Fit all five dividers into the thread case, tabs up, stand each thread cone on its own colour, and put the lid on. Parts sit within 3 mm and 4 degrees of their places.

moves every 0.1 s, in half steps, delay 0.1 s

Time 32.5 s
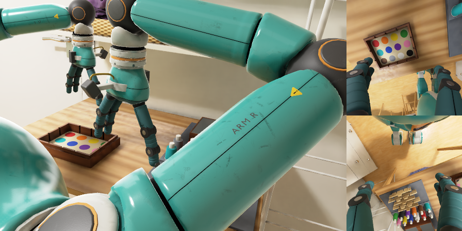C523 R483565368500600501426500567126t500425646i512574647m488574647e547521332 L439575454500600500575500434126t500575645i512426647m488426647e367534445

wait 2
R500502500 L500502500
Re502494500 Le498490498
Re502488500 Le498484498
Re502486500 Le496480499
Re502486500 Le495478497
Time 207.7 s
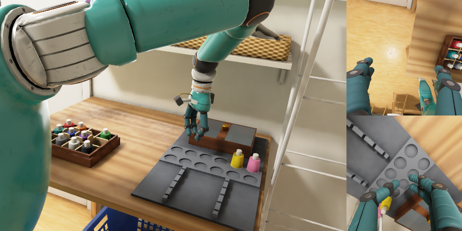C523 R531598453499600504459496591019t500481645i512517647m488517647e535500388 L355575489500600500596500473126t500575645i512426647m488426647e299493445

R611504485
R607502487
R593506487e505518495
R577512490e501518506
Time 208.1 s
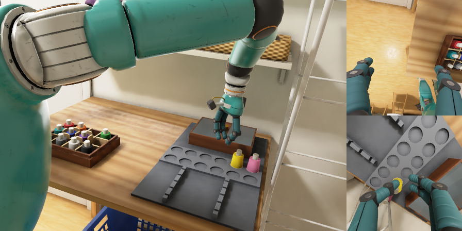C523 R552599450498600503459496591019t500481645i512517647m488517647e537504385 L355575488500600500596500473126t500575645i512426647m488426647e299494445

R554520494
R532524497
R514518498
R504506499
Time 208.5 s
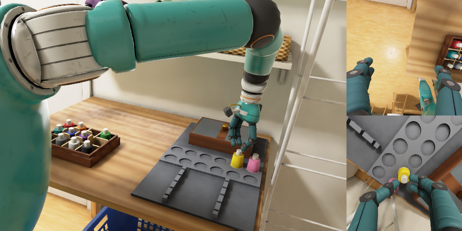C523 R562603449498600503459496591019t500481645i512517647m488517647e537509386 L355575488500600500596500473126t500575645i512426647m488426647e299493445

hold
hold
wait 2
R500514500
R500528500
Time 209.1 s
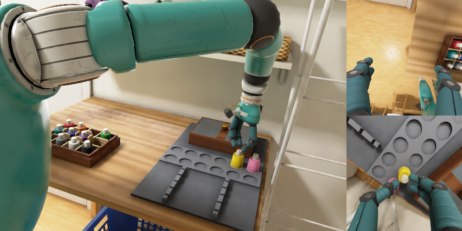C523 R562603449498600503459496591019t500481645i512517647m488517647e537510386 L355575488500600500596500473126t500575645i512426647m488426647e299493445

R500530500
R500520502
R500510500
hold
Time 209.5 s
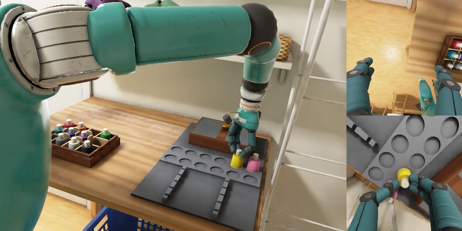C523 R562608449498600503459496591018t500481645i512517646m488517646e537513388 L355575488500600500596500473126t500575645i512426647m488426647e299493445

hold
hold
Rt500505500i500496500m500496500
hold
Rt500505500i500496500m500496500
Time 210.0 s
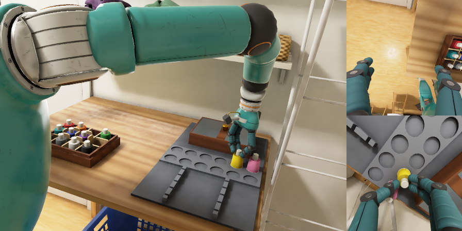C523 R562608449498600504459496591015t500484645i512515646m488515646e537513388 L355575488500600500596500473126t500575645i512426647m488426647e299493445

Rt500499500i500496500m500496500
Ri500496500m500496500
Ri500496501m500496501
Rt500501499i500501500m500501500
Rt500506498i500500499m500500499
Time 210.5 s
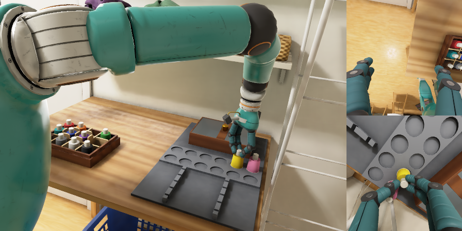C523 R562608449498600504459496591010t500483646i512510647m488510647e537513388 L355575488500600500596500473126t500575645i512426647m488426647e299493445

Rt500510496i500497498m500497498
Rt500511496i500494498m500494498
R500492498t500509497
R500472500
R498448502
